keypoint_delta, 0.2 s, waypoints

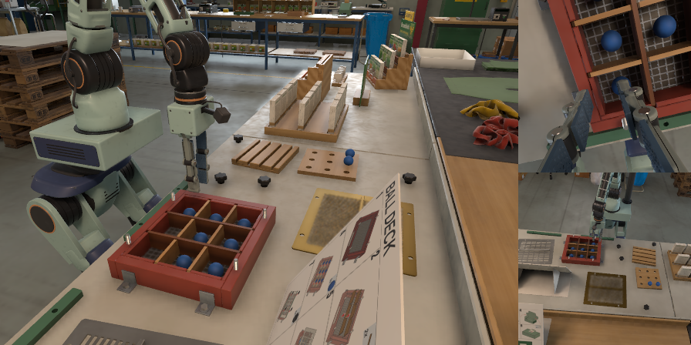R -138 391 719, 0 100 0, -32 0 -95, 32. Base. Camera 500, 0 46 89, 100 0 0

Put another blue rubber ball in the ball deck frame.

R551499534501500504498500495
